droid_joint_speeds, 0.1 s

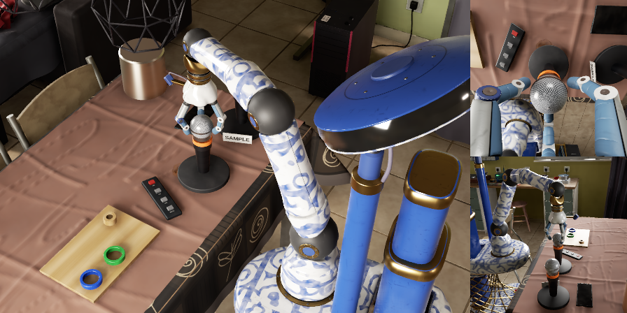R joints -6 16 -43 89 11 79 86, 442 -208 936, 1 0 -100, -55 -83 0, 67, tips 0 -41 146, 36 21 147, -35 21 146. Torso joints 333. Base. Camera -189 1031 2109, 29 -67 -68, -92 -40 0

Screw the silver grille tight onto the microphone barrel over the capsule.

[0.24, -0.06, 0.32, 0.00, -0.11, -0.01, -1.83, 0.53, 0.000, 0.000, 0.000, 0.000, 0.000, 0.000, 0.000, 0.000, 0.000, 0.000, 0.000, 0.000, 0.00]
